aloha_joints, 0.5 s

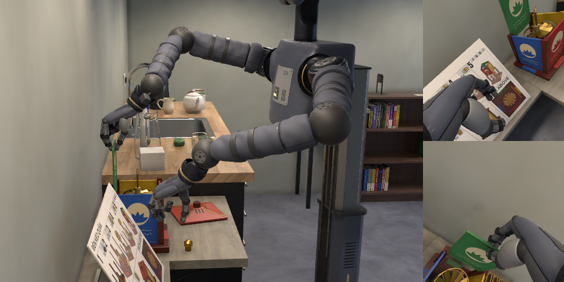R joints 106 19 -121 90 59 -61 95, 642 -69 323, 9 -1 -100, 99 -14 9, 0, tips 15 38 124, 24 53 125, 7 53 125, -10 43 56, -22 41 51. L joints 67 65 -90 103 74 -34 14, 521 250 203, -7 -12 -99, -87 50 0, 44, tips 15 -17 124, 23 -76 126, 6 -77 126, -10 -40 66, -22 -39 59. Torso joints 876. Base. Camera 771 1583 735, -25 -94 -23, -97 26 1
[1.175, 1.132, -1.579, 1.803, 1.299, -0.595, 0.247, 0.46, 0.015, -0.017, 0.124, 0.023, -0.076, 0.126, 0.006, -0.077, 0.126, -0.010, -0.040, 0.066, -0.022, -0.039, 0.059, 1.844, 0.326, -2.103, 1.578, 1.028, -1.056, 1.659, 0.00, 0.015, 0.038, 0.124, 0.024, 0.053, 0.125, 0.007, 0.053, 0.125, -0.010, 0.043, 0.056, -0.022, 0.041, 0.051, 0.876, 0.000, 0.000, 0.000]

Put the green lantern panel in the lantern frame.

[1.173, 1.132, -1.580, 1.803, 1.297, -0.594, 0.248, 0.45, 0.015, -0.017, 0.124, 0.023, -0.076, 0.126, 0.006, -0.076, 0.126, -0.010, -0.041, 0.065, -0.021, -0.039, 0.060, 1.684, 0.278, -2.173, 1.502, 0.862, -0.986, 1.786, 0.00, 0.017, 0.055, 0.117, 0.022, 0.045, 0.122, 0.005, 0.045, 0.121, -0.010, 0.043, 0.056, -0.021, 0.041, 0.051, 0.877, 0.000, 0.000, -0.001]
